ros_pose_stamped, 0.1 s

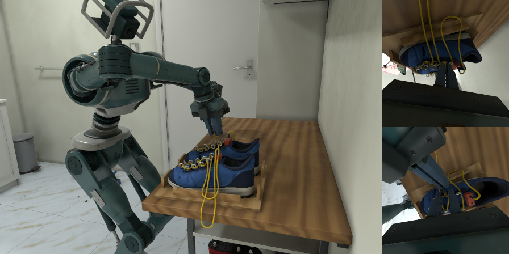R 469 -62 137, 17 25 -95, 98 -8 16, 18. L 471 -30 129, 40 -66 -63, 85 1 53, 4. Base. Camera 802 -1015 435, -39 88 -27, 92 40 -3
right_pose: {position: {x: 0.4686, y: -0.0620, z: 0.1371}, orientation: {x: -0.718, y: -0.679, z: -0.151, w: 0.033}}
right_gripper: {position: 0.0175}
left_pose: {position: {x: 0.4714, y: -0.0299, z: 0.1290}, orientation: {x: 0.702, y: 0.568, z: -0.058, w: 0.425}}
left_gripper: {position: 0.0041}
base: {forward: 0.0000, left: 0.0000, turn_left: 0.000}

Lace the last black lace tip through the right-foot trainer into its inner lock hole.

right_pose: {position: {x: 0.4686, y: -0.0622, z: 0.1372}, orientation: {x: -0.718, y: -0.678, z: -0.151, w: 0.033}}
right_gripper: {position: 0.0000}
left_gripper: {position: 0.0005}
